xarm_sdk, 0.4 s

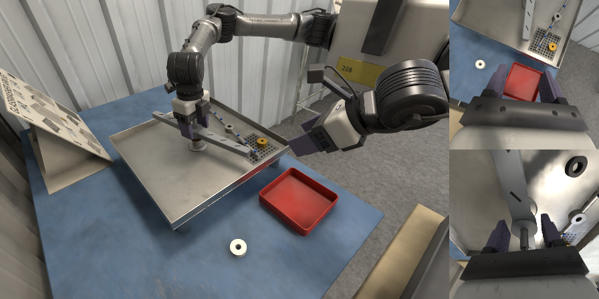R 631 -207 140, 0 0 -100, -96 -27 0, 58. L 552 87 232, 18 -68 -71, -97 -26 0, 60. Camera 895 267 506, -47 -60 -64, -77 63 -3
right.set_servo_cartesian([631.3, -206.8, 140.3, 180.0, 0.2, -74.5])
right.set_gripper_position(522)
left.set_servo_cartesian([552.3, 86.7, 232.2, -179.9, -44.9, -75.2])
left.set_gripper_position(543)

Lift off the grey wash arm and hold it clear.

right.set_servo_cartesian([630.6, -206.1, 140.3, 180.0, 0.2, -74.0])
right.set_gripper_position(259)
left.set_servo_cartesian([552.2, 86.8, 232.2, -179.9, -44.9, -75.2])
